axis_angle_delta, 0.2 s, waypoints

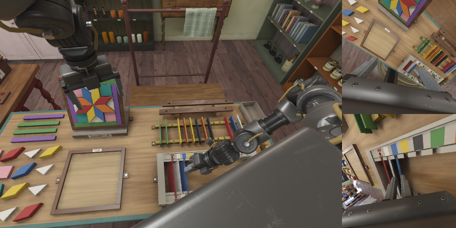R 315 -198 65, 23 53 -82, -31 -76 -57, 12. L 529 27 430, 0 0 -100, 0 -100 0, 110. Camera 141 5 803, 52 -30 -80, -46 -89 3

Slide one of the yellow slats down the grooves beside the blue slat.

right position: 4.5 -2.1 1.4; rotation: -0.89 0.46 0.01 3.1; gripper: 2.2
left position: -0.1 -0.3 0.1; rotation: 0.97 -0.12 -0.21 0.1
